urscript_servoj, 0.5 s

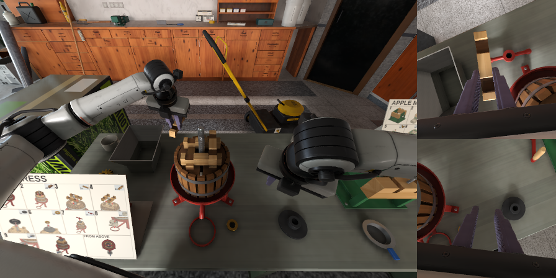R joints 91 31 -90 126 -110 96 108, 412 -106 251, 36 -8 -93, -25 -97 -1, 31. L joints 69 42 -62 92 -125 93 43, 593 278 237, 36 13 -93, 5 -99 -12, 23. Torso joints 394. Base. Head 15 44. Camera 149 21 637, 69 19 -70, 26 -97 0
servoj([1.5829, 0.5453, -1.5725, 2.2034, -1.9199, 1.6823, 1.8909]) # right
rq_move(193) # right
servoj([1.2012, 0.7386, -1.0787, 1.6142, -2.1863, 1.6299, 0.7501]) # left
rq_move(209) # left
set_torso([0.394])
set_base([0.000, 0.000, 0.0000])
set_head([0.2622, 0.7691])

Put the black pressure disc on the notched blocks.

servoj([1.4065, 0.7272, -1.7232, 2.1898, -2.1362, 1.6039, 2.0784]) # right
servoj([1.2810, 0.8367, -0.9428, 1.7926, -1.9363, 1.7274, 0.6432]) # left
rq_move(255) # left
